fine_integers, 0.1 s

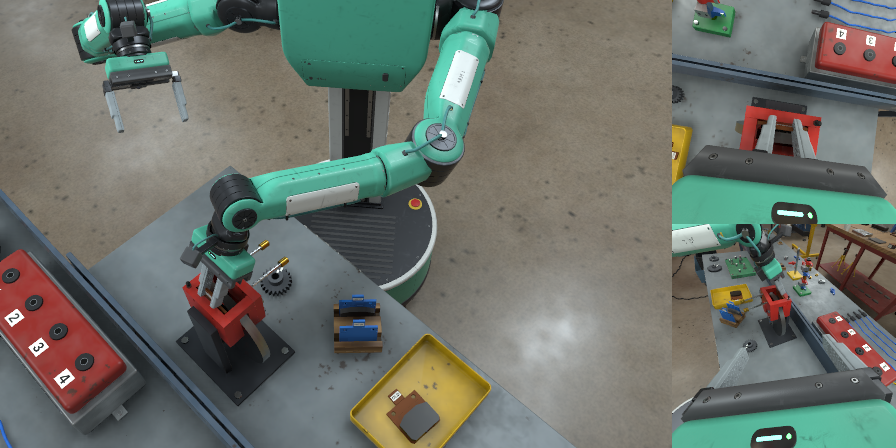R 441 -358 375, 77 36 -53, 53 -82 22, 110. L 731 -202 254, 34 -28 -90, -61 -79 1, 24. Base. Camera 1219 79 1228, -56 -7 -83, -11 99 0
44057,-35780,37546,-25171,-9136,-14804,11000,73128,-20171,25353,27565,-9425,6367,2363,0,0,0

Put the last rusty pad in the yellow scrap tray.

44072,-35758,37547,-25172,-9130,-14795,11000,73052,-20235,25344,27590,-9395,6402,92,-10,9,4
